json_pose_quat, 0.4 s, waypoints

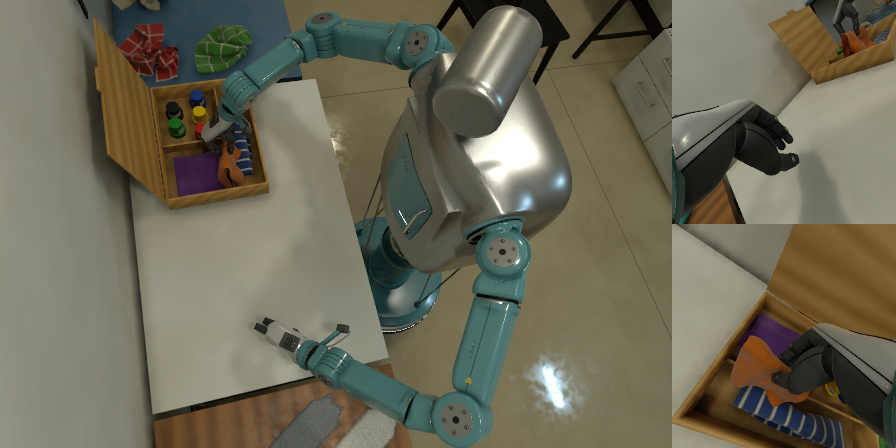R 528 -270 107, -24 17 -96, 96 -13 -26, 1, tips 15 39 123, 22 54 125, 4 56 125. L 493 221 83, 18 -33 -93, -77 53 -34, 17, tips 15 -31 124, 21 -62 125, 4 -62 125. Base. Camera 531 404 1275, -20 -33 -92, -96 23 12
{"right": {"position": [0.528, -0.270, 0.107], "rotation": [0.143, -0.751, -0.643, 0.034], "gripper": 0.001, "thumb": [0.015, 0.039, 0.123], "index": [0.022, 0.054, 0.125], "middle": [0.004, 0.056, 0.125]}, "left": {"position": [0.493, 0.221, 0.083], "rotation": [0.004, -0.443, 0.876, -0.191], "gripper": 0.017, "thumb": [0.015, -0.031, 0.124], "index": [0.021, -0.062, 0.125], "middle": [0.004, -0.062, 0.125]}, "base": [0.000, 0.000, 0.000]}

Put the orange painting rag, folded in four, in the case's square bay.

{"right": {"position": [0.534, -0.270, 0.094], "gripper": 0.000, "thumb": [0.017, 0.056, 0.117], "index": [0.021, 0.042, 0.120], "middle": [0.005, 0.051, 0.122]}, "left": {"gripper": 0.016, "thumb": [0.014, -0.031, 0.124], "index": [0.021, -0.063, 0.125], "middle": [0.004, -0.063, 0.125]}}
